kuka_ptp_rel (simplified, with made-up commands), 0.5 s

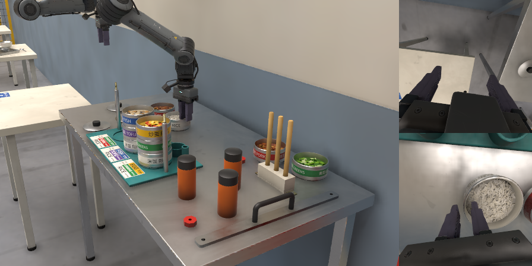R joints 11 39 -25 57 -52 -37 43, 373 -449 59, -1 0 -100, -32 95 0, 25. L joints -29 -5 10 129 4 -99 -14, 257 296 259, 0 0 -100, 0 -100 0, 94. Torso joints 759. Base. Camera -255 -1765 583, 43 82 -38, 89 -46 0

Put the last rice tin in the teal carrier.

R: PTP_REL {A1 0.47, A2 -0.60, A3 -0.49, A4 -1.55, A5 1.03, A6 0.44, A7 -1.10}
R: GRIP(0.0)
